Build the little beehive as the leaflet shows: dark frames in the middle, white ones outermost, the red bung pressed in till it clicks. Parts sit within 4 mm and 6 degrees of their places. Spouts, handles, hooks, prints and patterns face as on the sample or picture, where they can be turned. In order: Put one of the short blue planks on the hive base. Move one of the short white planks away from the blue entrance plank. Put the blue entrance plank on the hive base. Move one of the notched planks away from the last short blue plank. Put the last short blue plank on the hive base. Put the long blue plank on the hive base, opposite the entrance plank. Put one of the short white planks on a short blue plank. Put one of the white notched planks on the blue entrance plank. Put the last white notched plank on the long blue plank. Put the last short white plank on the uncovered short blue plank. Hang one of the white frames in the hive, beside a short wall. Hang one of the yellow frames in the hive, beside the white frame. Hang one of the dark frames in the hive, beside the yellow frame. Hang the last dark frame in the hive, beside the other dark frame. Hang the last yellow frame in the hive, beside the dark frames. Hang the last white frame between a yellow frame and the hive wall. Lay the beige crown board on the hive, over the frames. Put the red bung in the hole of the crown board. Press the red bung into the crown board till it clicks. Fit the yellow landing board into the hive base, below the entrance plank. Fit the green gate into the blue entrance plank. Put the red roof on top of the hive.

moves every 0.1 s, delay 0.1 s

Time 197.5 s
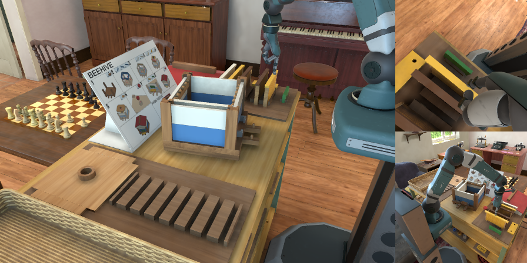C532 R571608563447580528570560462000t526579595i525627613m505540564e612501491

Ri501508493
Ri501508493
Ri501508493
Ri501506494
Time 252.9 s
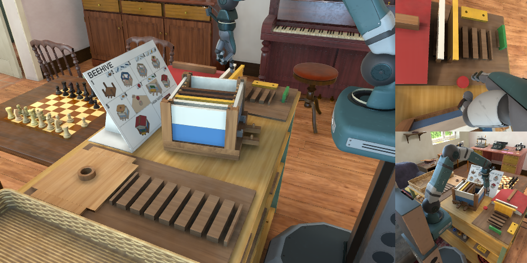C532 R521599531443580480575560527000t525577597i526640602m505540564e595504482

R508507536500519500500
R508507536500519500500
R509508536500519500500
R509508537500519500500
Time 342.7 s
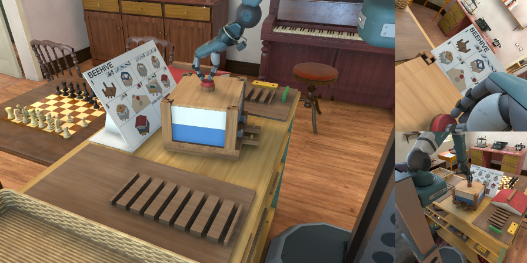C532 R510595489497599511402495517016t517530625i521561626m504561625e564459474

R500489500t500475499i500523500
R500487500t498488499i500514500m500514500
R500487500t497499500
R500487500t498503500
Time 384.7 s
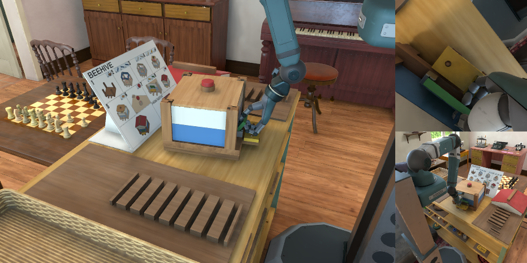C532 R540628476412539527535592480006t518553618i523571600m505577606e550496469

Rt500489505i500501500
Rt499490504i500501500
Rt498492502m500501500
Rt498494501
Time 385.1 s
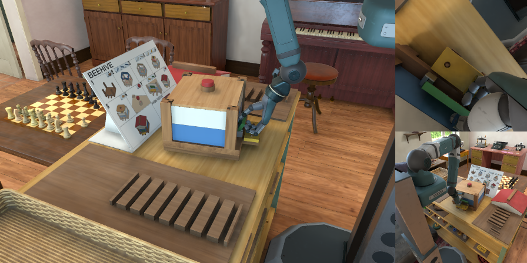C532 R540628476412540528535591480011t518548621i523571600m505576606e550496469

Rt497496500
Rt497499499
Rt497503498
Rt499506498
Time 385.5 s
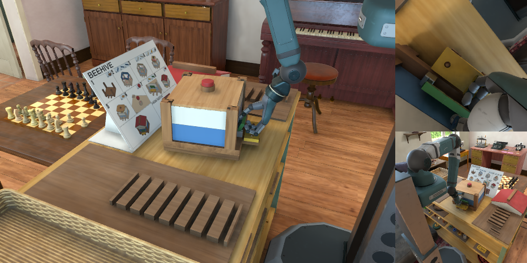C532 R540628476412539528535592480012t517547620i523571600m505577606e550496469

Rt501509497
Rt503507499
Rt504506499m500499500
R500499500t505505499
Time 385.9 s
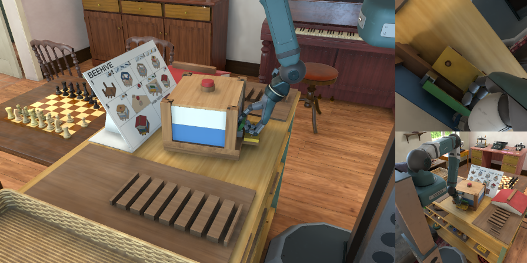C532 R540628476412539528535592480008t516552619i523571600m505578606e550496469

R502496499t506503499
R504492499t504500499
R506490499499500498500t501495501
R508491499499500495500
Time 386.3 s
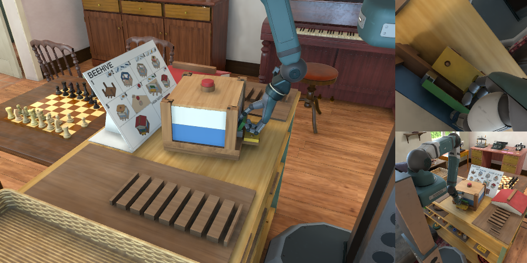C532 R541626476412540527535591480008t522551620i523571600m505577606e551492469

R509494500498500489500t495499500
R511497500497501485500
R510500500497501484500t497501500
R506502501498500489500
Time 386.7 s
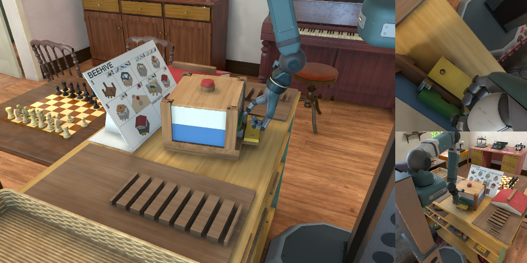C532 R545624475421555526550584476010t517549620i523571600m505577606e552484469

hold
hold
R504495499
R507489498
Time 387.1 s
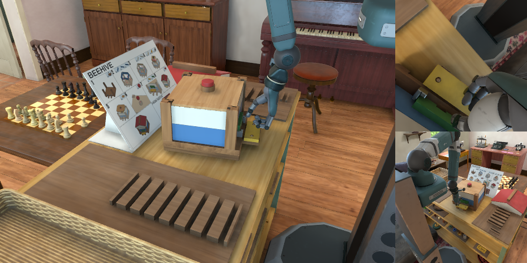C532 R547625476424560525555580476010t517549621i523571600m505577606e552483469

R508482498
R506478501500501500500
R499471509500504501500
R493465519500507501500
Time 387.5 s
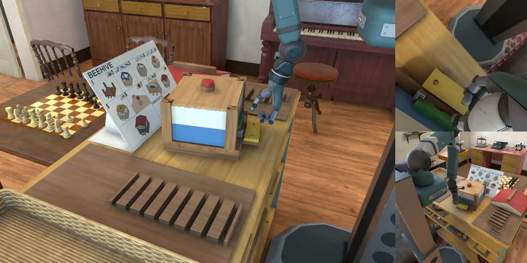C532 R549616476425560526555580475010t517549621i523571600m505577606e556473470

R489461526500509501500
R487461531500511502500
R484466537499513502500
R483472541499515502500
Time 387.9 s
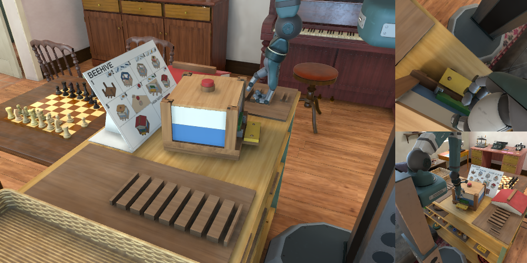C532 R545600487428559537549581467010t517549621i523571600m505577606e566456476

R481479545499517503500
R480484547499517504500
R480487548499517504500
R480487548498517504500
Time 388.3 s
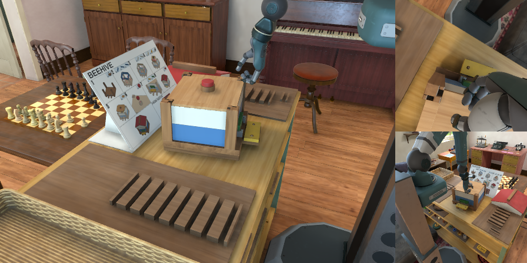C532 R537591507436556552536582455010t517549621i523571600m505577606e573451483

R480488549498517504500
R480488549498517504500
R480488549498517504500
R480488548498517504500
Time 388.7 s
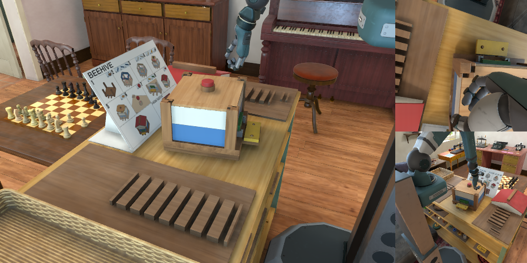C532 R529586528448555565519582446010t517549621i523571600m505577606e576452490

R480488548498517505500
R480488548498517505500
R480487548497517505500
R480488548497517505500
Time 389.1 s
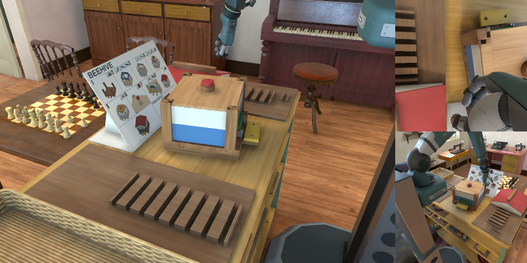C532 R521581549462555575499580440010t517549621i523571600m505577606e577456496

R480487548498517506500
R480488548497517506500
R480488547497516506500
R480488547497516506500
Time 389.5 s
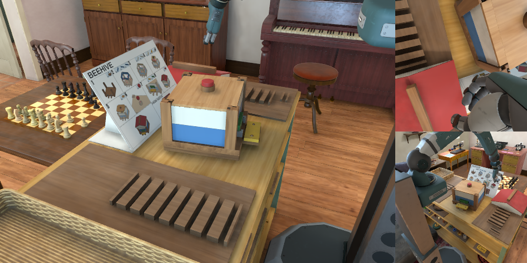C532 R513576570478556580477577440010t517549621i523571600m505577606e576465503

R480488547497516506500
R480488546498515506500
R482489541498513506500
R485490534498512505500
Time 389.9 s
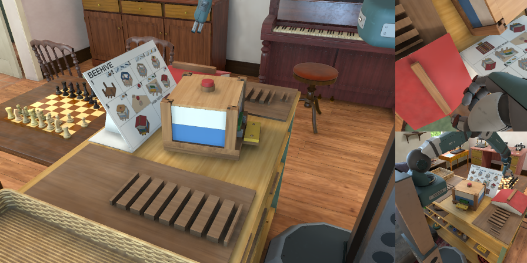C532 R505571589492558581458571444010t517549621i523571600m505577606e575480510

R489492525499508504500
R493495516500505503500
R496497508
hold
